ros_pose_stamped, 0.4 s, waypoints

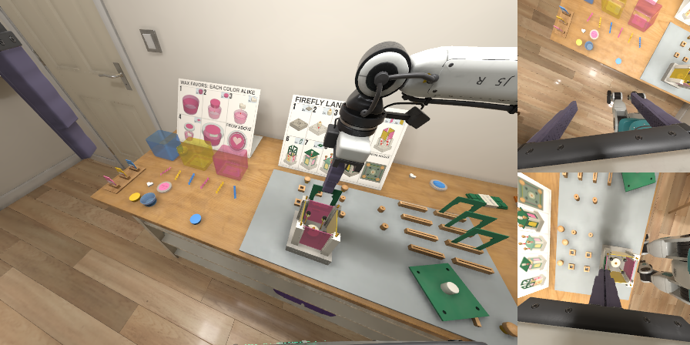R 421 -189 209, 0 0 -100, -93 37 0, 1. L 330 290 403, 0 0 -100, 18 -98 0, 128. Base. Camera 150 -4 542, 70 -3 -72, -4 -100 0
right_pose: {position: {x: 0.4208, y: -0.1887, z: 0.2092}, orientation: {x: 0.561, y: -0.828, z: 0.000, w: 0.000}}
right_gripper: {position: 0.0009}
left_pose: {position: {x: 0.3304, y: 0.2897, z: 0.4035}, orientation: {x: -0.996, y: -0.092, z: 0.001, w: 0.001}}
left_gripper: {position: 0.1280}
base: {forward: 0.0000, left: 0.0000, turn_left: 0.000}

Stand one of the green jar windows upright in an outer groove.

right_pose: {position: {x: 0.4208, y: -0.1886, z: 0.1609}, orientation: {x: 0.560, y: -0.828, z: -0.001, w: 0.001}}
right_gripper: {position: 0.0000}
left_pose: {position: {x: 0.3307, y: 0.2902, z: 0.4032}, orientation: {x: -0.996, y: -0.087, z: 0.001, w: 0.001}}
